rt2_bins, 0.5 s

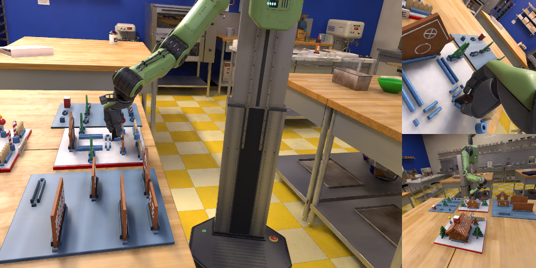R 362 -506 49, -12 6 -99, -74 -67 4, 21, tips 15 29 125, 24 65 125, 7 65 125, -10 41 64. Base. Camera 1395 -171 471, -93 -4 -36, -8 99 8

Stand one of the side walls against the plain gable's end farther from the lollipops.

0 128 128 144 124 128 132 198 128 128 128 128 128 128 128 128 128 128 128 128 128 128 128
